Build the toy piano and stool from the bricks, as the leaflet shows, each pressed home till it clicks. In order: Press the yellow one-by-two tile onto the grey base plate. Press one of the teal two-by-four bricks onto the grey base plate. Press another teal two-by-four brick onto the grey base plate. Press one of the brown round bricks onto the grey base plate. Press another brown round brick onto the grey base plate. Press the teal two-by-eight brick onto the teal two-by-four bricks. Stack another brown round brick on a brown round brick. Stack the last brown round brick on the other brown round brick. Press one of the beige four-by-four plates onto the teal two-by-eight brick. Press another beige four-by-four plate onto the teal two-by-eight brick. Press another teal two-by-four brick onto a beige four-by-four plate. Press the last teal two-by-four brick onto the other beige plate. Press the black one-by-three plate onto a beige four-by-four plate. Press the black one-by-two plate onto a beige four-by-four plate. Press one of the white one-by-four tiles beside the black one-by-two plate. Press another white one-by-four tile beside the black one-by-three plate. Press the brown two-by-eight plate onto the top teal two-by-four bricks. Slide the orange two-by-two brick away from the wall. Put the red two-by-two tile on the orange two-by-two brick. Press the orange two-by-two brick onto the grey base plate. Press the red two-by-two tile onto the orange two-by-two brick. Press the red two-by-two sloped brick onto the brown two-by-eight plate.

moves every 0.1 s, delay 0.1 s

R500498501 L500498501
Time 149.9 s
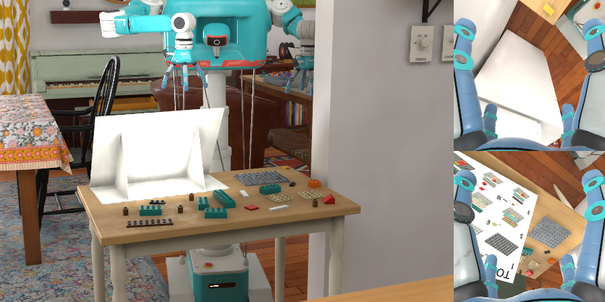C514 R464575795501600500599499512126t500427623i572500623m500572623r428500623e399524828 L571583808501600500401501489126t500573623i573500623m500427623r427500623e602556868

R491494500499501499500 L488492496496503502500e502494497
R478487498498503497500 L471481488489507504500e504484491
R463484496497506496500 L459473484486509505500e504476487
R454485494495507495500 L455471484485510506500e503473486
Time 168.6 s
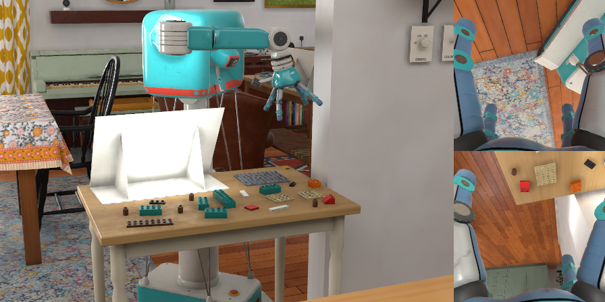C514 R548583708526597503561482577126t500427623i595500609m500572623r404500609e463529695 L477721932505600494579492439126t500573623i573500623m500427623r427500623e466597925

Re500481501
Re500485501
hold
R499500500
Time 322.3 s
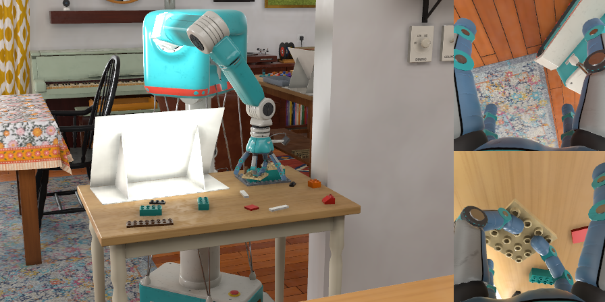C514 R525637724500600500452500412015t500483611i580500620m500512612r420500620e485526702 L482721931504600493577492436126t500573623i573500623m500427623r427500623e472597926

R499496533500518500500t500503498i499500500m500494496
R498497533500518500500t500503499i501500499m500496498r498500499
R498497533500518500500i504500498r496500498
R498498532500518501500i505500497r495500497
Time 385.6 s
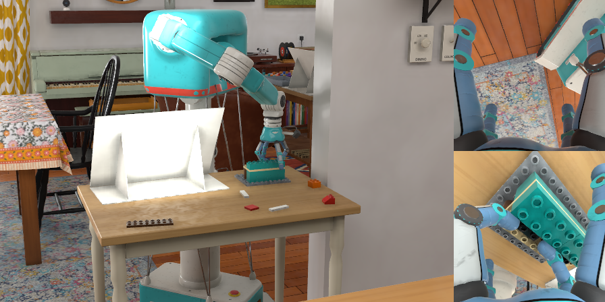C514 R539639773500600500405500469031t500478611i582500619m500522612r418500618e504552719 L482721931504600493577492436126t500573623i573500623m500427623r427500623e472597926

R500496501500501500500t500504500m500495500
R500497501500501500500m500495500r498500498
Rt500503501
Rt500500499m500497498
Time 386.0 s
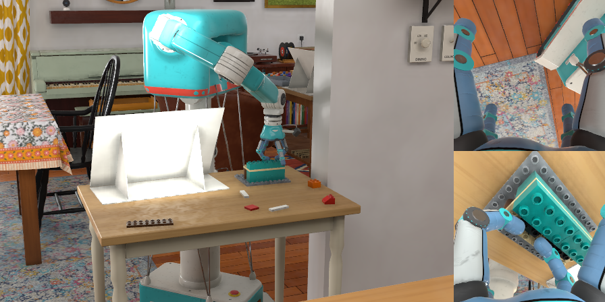C514 R539638774500600500405500470018t500485611i596500609m500516611r404500609e504551719 L482721931504600493577492436126t500573623i573500623m500427623r427500623e472597926

Rt500503498i496500503m500494496r503500503
Rt500501499i501500500m500498499r499500500
R499502500t500503499i499500501m500496498r502500502
R499507500t500504498i496500503m500495497r503500503
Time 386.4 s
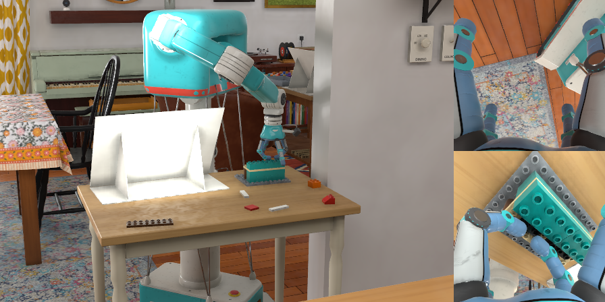C514 R539638774500600500405500470011t500487610i594500610m500511609r405500610e504551719 L482721931504600493577492436126t500573623i573500623m500427623r427500623e472597926

R499509500t500500501i501500499m500502502r499500499
R499506500
R499503500t500497503
Rm500505504
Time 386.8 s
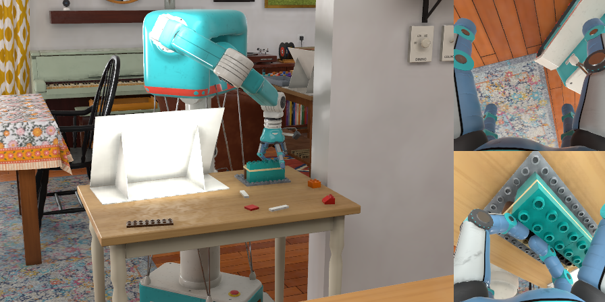C514 R539640774500600500404500470006t500490608i594500610m500509608r405500610e504553720 L482721931504600493577492436126t500573623i573500623m500427623r427500623e472597926

R499501500t500496504m500506504
R499498500t500495505
R500490500m500507505e502491498
R500478500t500495504m500506504
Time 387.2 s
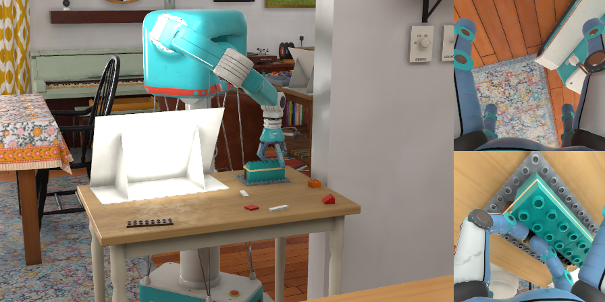C514 R539640774500600500405500470009t500489610i596500609m500511610r404500609e504553720 L482721931504600493577492436126t500573623i573500623m500427623r427500623e472597926

R500476500t500499500m500501500
R500486500t500502498m500498498
Rm500497498
hold
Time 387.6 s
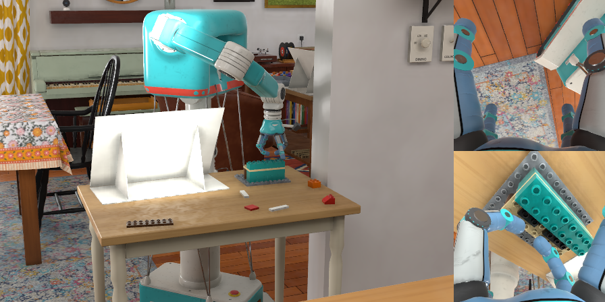C514 R539633774500600500405500470017t500485612i596500608m500515612r404500609e504548718 L482721931504600493577492436126t500573623i573500623m500427623r427500623e472597926

hold
R500497488500492500500t500495500m500505500
R500495476500484500500
R500497470500482500500
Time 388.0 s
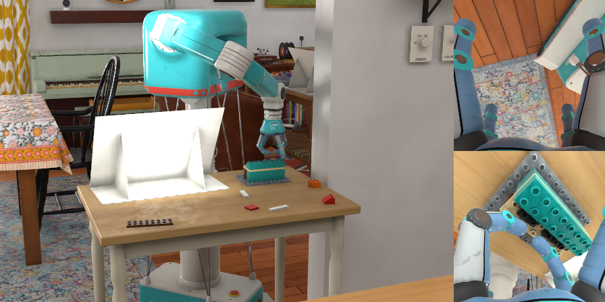C514 R539633772500600500406500466014t500486611i596500608m500514611r404500609e504547717 L482721931504600493577492436126t500573623i573500623m500427623r427500623e472597926

R499501471500481500500t500498500
R499502470500481500500
R500502470500481500500
R500503470500481500500
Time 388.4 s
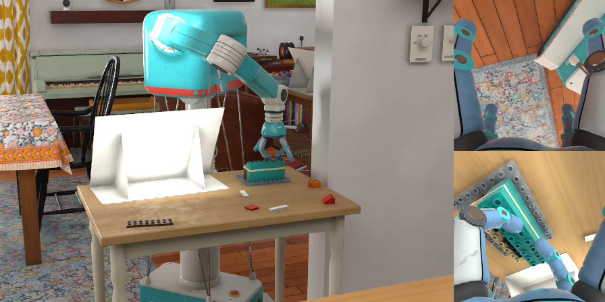C514 R539633759500600500419500441023t500482611i596500608m500518611r404500609e498543711 L482721931504600493577492436126t500573623i573500623m500427623r427500623e472597926

R500503471500480500500
R500504471500480500500
R499504471500481501500
R499504470500481501500
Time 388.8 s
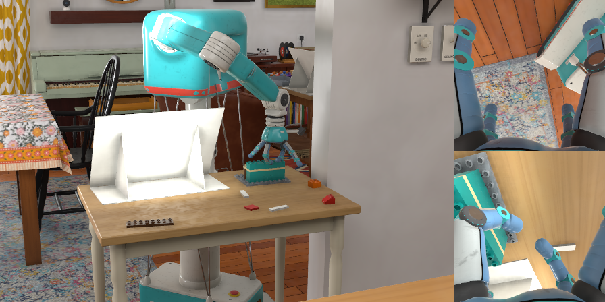C514 R539634746500600500439500420024t500482611i596500608m500519611r404500609e493540707 L482721931504600493577492436126t500573623i573500623m500427623r427500623e472597926

R500504470500480500500
R499505470500480500500
R499505471500481500500
R500505471500481500500
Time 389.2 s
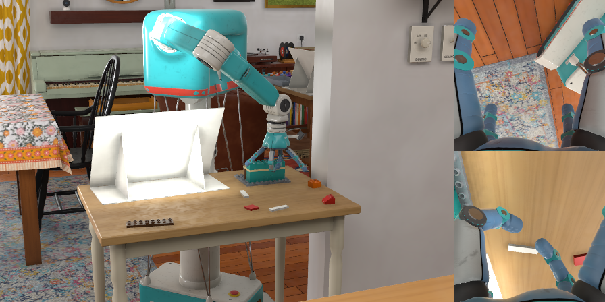C514 R538637734500600500464500407024t500482611i596500608m500519611r404500609e489539705 L482721931504600493577492436126t500573623i573500623m500427623r427500623e472597926

R500505471500481500500
R500505471500480500500
R500505470500480500500
R500505470500481500500
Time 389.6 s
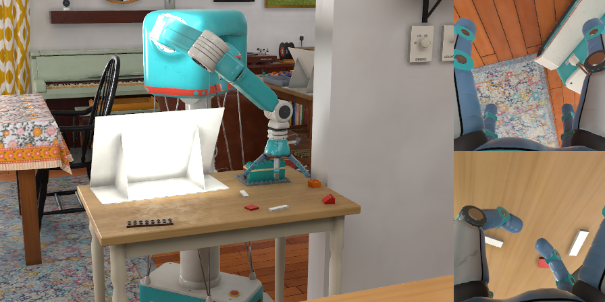C514 R538639721500600500492500400024t500482611i596500608m500519611r404500609e485540703 L482721931504600493577492436126t500573623i573500623m500427623r427500623e472597926

R500506471500481500500
R500506472500480500500
R500507471500480500500
R500507470500480500500
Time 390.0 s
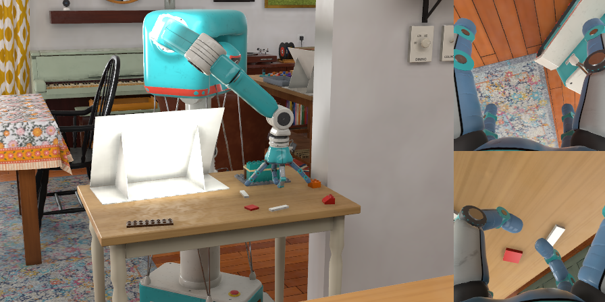C514 R538642708500600500521500402024t500482611i596500608m500519611r404500609e483542702 L482721931504600493577492436126t500573623i573500623m500427623r427500623e472597926

R500508472500481500500
R500510474500483500500
R499511478500486500500
R499506488500491500500
